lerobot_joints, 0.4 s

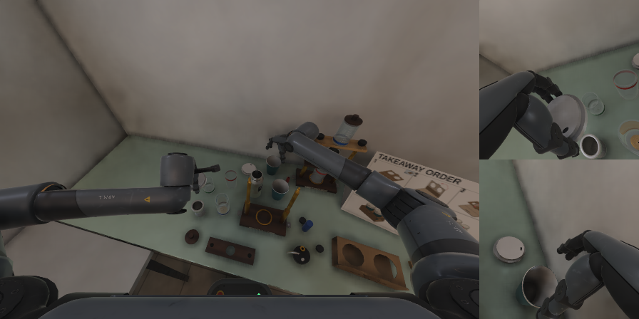R joints 41 46 -49 85 54 -49 12, 674 -181 951, 0 0 -100, 87 49 0, 96, tips 17 -9 123, 29 103 125, 6 103 125, -13 40 67. L joints 47 72 -72 142 27 -89 106, 459 166 1040, 0 0 -100, -93 -35 0, 78, tips 17 1 124, 28 -94 124, 6 -94 124, -14 -43 56. Torso joints 775. Base. Head 0 49. Camera 128 0 1527, 66 0 -75, 0 -100 0
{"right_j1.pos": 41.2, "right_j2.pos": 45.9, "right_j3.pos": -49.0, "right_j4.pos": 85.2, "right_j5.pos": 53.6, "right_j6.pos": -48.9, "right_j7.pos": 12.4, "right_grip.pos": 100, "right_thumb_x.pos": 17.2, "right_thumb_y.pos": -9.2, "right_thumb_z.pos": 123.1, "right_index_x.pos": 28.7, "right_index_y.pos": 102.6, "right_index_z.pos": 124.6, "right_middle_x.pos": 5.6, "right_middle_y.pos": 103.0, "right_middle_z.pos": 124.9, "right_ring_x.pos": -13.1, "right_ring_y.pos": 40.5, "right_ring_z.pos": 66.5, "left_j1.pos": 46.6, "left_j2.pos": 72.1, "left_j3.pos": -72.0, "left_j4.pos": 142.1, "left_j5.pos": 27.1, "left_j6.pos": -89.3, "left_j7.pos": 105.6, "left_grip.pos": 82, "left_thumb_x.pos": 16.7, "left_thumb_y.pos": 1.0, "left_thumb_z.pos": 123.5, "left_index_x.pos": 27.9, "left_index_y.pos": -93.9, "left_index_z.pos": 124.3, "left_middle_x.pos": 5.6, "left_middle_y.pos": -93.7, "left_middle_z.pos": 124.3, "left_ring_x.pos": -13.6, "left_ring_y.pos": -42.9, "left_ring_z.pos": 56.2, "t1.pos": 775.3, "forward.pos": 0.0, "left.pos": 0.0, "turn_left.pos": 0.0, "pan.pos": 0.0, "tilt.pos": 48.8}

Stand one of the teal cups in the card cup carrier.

{"right_j1.pos": 39.9, "right_j2.pos": 43.9, "right_j3.pos": -49.9, "right_j4.pos": 82.3, "right_j5.pos": 51.3, "right_j6.pos": -45.8, "right_j7.pos": 12.4, "right_grip.pos": 99, "right_thumb_x.pos": 17.3, "right_thumb_y.pos": -9.4, "right_thumb_z.pos": 123.3, "right_index_x.pos": 28.6, "right_index_y.pos": 102.3, "right_index_z.pos": 124.8, "right_middle_x.pos": 5.6, "right_middle_y.pos": 103.0, "right_middle_z.pos": 124.8, "right_ring_x.pos": -13.1, "right_ring_y.pos": 40.5, "right_ring_z.pos": 66.4, "left_j1.pos": 46.6, "left_j2.pos": 72.1, "left_j3.pos": -72.0, "left_j4.pos": 142.1, "left_j5.pos": 27.1, "left_j6.pos": -89.3, "left_j7.pos": 105.6, "left_grip.pos": 66, "left_thumb_x.pos": 15.7, "left_thumb_y.pos": -8.1, "left_thumb_z.pos": 124.5, "left_index_x.pos": 28.0, "left_index_y.pos": -89.3, "left_index_z.pos": 125.4, "left_middle_x.pos": 5.6, "left_middle_y.pos": -89.7, "left_middle_z.pos": 124.3, "left_ring_x.pos": -13.5, "left_ring_y.pos": -42.9, "left_ring_z.pos": 56.1, "t1.pos": 775.3, "forward.pos": 0.2, "left.pos": 0.0, "turn_left.pos": 0.0, "pan.pos": 0.0, "tilt.pos": 48.8}
